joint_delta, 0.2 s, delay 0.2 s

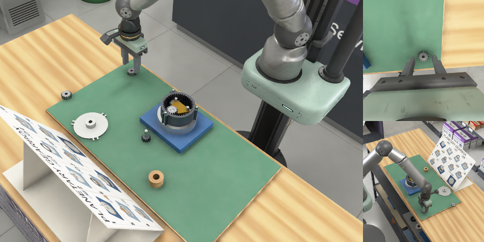R joints 26 34 -21 103 16 46 -54, 421 -348 52, 0 0 -100, -1 -100 0, 46. Torso joints 502. Camera 1027 360 866, -51 -40 -76, -68 73 8

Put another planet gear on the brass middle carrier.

R507516508507507477494500
